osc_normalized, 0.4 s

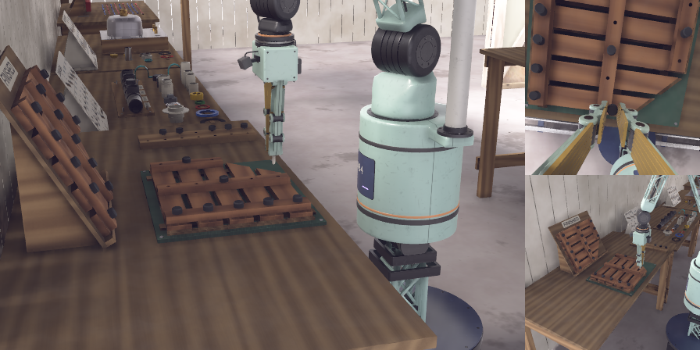R 452 202 118, 1 -2 -100, 0 -100 2, 20. Base. Camera 857 1799 613, -22 -92 -33, -97 23 -1

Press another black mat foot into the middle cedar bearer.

[-0.024, 0.091, -0.082, 0.000, 0.000, 0.000, 1.00, 0.000, 0.000, 0.000]
